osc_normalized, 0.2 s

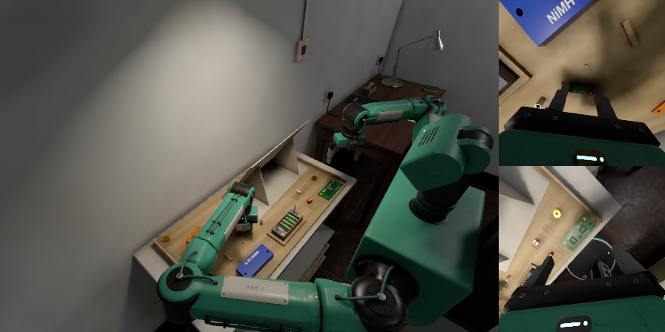R 355 -330 196, 1 0 -100, -69 -73 -1, 110. L 534 117 36, 1 0 -100, 77 64 1, 48. Camera 137 567 882, 47 -59 -65, -79 -62 -1

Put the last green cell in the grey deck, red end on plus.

[0.000, 0.000, 0.000, 0.000, 0.000, 0.000, -1.00, -0.061, 0.034, 0.113, 0.003, 0.003, 0.208, 0.21]
